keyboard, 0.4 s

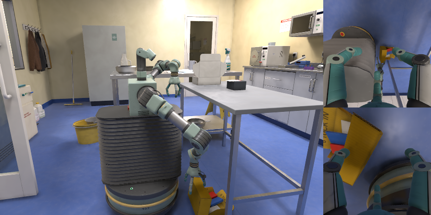R 209 851 1160, 0 100 0, -99 0 -11, 138, tips 0 -77 147, 67 39 147, -66 39 147. L 102 296 1565, 0 100 0, 77 0 64, 79, tips 0 48 146, 41 -24 146, -41 -23 147. Base. Camera 1071, 0 25 97, 100 1 0

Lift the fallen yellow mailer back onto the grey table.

R> d26 f25 w33 x20 thumb 0 10 3 index -14 -9 3 middle 15 -9 3
